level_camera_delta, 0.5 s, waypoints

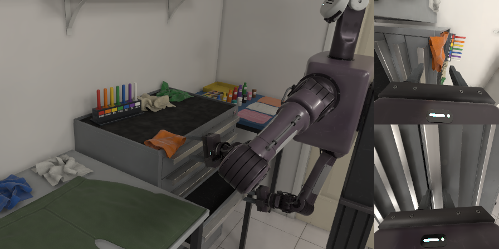R 326 909 1347, -82 20 54, 17 98 -11, 28. L 54 559 1116, -73 24 64, -18 -97 16, 66. Base. Camera 1545, 3 39 92, 100 -7 0

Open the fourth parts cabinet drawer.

R553499465499499500472 L500500500 B500500500
